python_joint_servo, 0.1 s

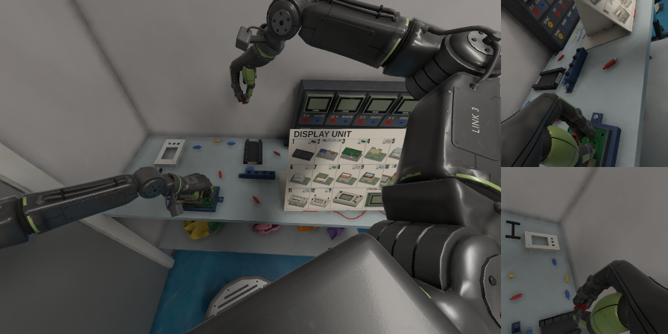R joints 120 52 -103 96 96 -64 23, 542 -221 343, 0 1 -100, 92 38 1, 4, tips 15 37 125, 24 53 125, 6 57 126, -10 43 56, -22 42 51. L joints 84 27 -110 97 84 -29 -6, 447 -17 46, 2 -4 -100, -25 97 -4, 4, tips 14 -36 124, 23 -53 124, 7 -58 125, -10 -42 56, -22 -42 51. Torso joints 429. Base. Head -25 49. Camera 94 -34 594, 59 -27 -76, -42 -91 0
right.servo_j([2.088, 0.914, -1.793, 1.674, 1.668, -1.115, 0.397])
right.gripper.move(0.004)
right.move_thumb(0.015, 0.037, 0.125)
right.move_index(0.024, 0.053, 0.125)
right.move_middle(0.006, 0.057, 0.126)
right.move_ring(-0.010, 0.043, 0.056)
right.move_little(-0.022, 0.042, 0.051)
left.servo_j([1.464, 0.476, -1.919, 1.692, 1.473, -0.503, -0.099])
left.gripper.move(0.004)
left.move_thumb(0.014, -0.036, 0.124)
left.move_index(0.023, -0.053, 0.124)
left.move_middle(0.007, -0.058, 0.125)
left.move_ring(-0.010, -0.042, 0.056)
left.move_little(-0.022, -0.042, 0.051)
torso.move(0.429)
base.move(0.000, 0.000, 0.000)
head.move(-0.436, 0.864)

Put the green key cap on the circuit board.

right.gripper.move(0.000)
right.move_thumb(0.014, 0.048, 0.121)
right.move_index(0.023, 0.052, 0.124)
right.move_middle(0.006, 0.047, 0.121)
right.move_ring(-0.011, 0.042, 0.056)
right.move_little(-0.021, 0.041, 0.052)
left.servo_j([1.463, 0.475, -1.919, 1.691, 1.474, -0.503, -0.099])
left.gripper.move(0.000)
left.move_thumb(0.014, -0.040, 0.123)
left.move_index(0.023, -0.051, 0.125)
left.move_middle(0.006, -0.055, 0.124)
left.move_ring(-0.011, -0.042, 0.057)
left.move_little(-0.021, -0.042, 0.051)
head.move(-0.434, 0.863)
